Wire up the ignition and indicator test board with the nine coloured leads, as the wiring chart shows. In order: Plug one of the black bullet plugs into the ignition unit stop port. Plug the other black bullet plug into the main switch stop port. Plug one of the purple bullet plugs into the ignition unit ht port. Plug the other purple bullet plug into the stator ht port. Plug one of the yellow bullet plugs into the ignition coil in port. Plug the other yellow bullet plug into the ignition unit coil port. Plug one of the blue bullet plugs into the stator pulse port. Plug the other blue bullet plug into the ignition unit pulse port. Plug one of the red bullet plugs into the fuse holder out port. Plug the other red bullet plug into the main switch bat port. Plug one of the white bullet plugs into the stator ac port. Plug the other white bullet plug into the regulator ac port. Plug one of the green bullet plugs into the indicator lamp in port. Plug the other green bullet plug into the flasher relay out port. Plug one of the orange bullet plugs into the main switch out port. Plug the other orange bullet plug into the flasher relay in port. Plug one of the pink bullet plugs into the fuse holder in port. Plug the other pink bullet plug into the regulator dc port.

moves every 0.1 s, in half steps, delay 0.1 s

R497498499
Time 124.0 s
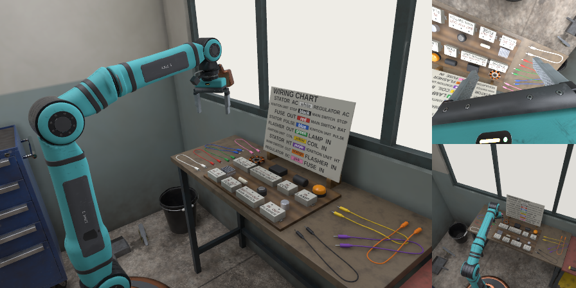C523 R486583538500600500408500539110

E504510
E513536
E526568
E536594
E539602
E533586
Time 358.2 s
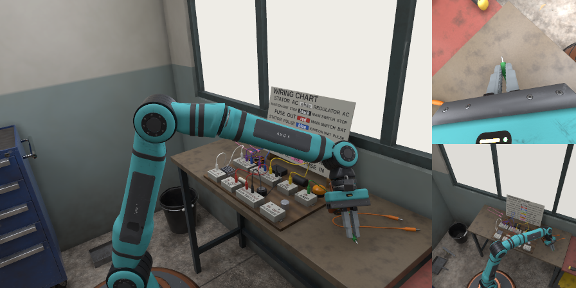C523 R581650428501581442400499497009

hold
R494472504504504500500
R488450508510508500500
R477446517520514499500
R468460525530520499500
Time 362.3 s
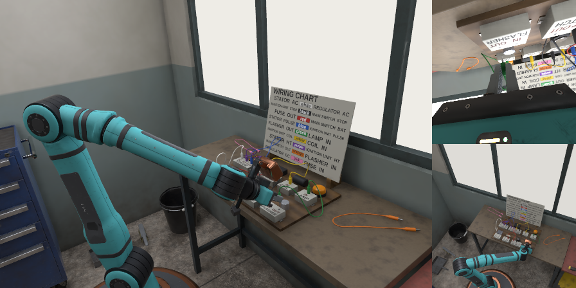C523 R536641469568558545445500583009

R495526497
R498526496500500500500
R499524497
R499524497
R498524499
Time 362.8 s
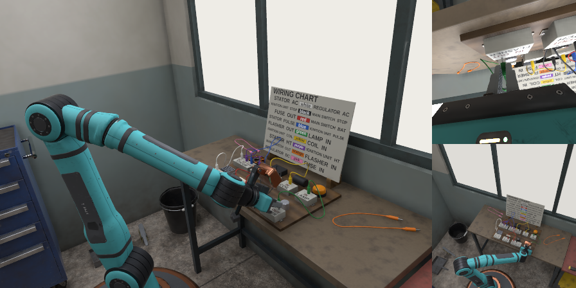C523 R536646468569557545445500583009

R498524499
R498520499
hold
R498504499
R497498501
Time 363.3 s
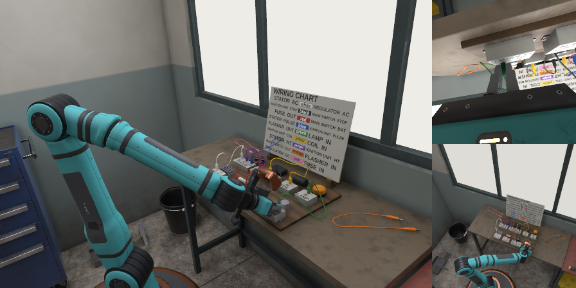C523 R536648468569556546445500583009

R497496501
hold
hold
hold
R498496499500500500511
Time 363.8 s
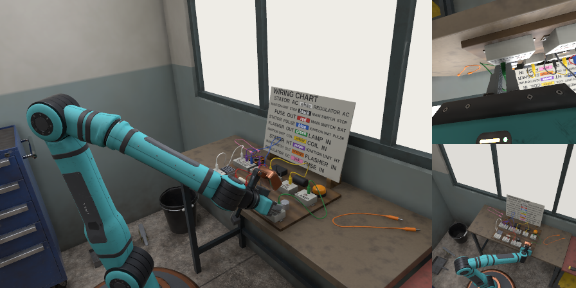C523 R536648468568557545445500583009

hold
hold
hold
R495494497
R483474489
R472448481500498500500
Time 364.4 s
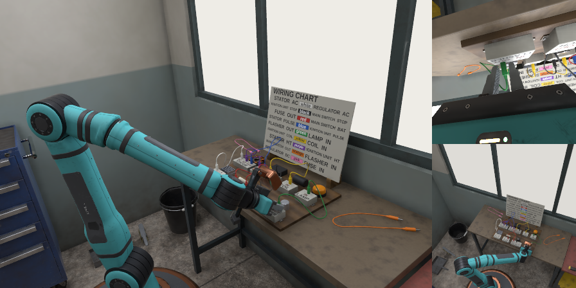C523 R536647468568557545445500583020

R477412477499494502500
R494392479496488507500
R523400484491480513500
R547426484486470520540
R563452485481464523540
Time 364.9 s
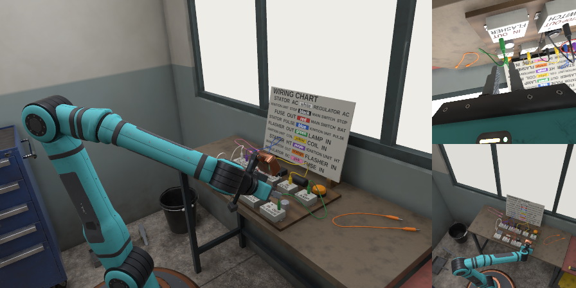C523 R534632465563561548440500580020

R571468485479460524540
R571476485476458524535
R572480486476458522500
R573484484475458520500
R574488486474458519500
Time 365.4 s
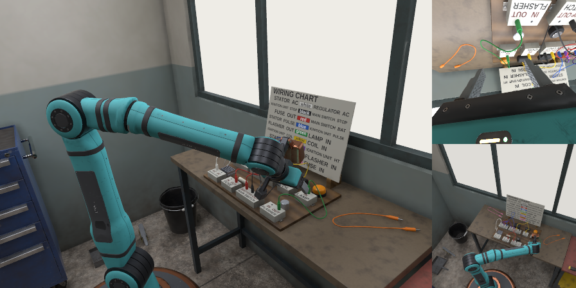C523 R549626462538577551420500559080

R572492487472458516500
R572498486469458515500
R571502487469458514500
R571504486469460514500
R571504488470460511500
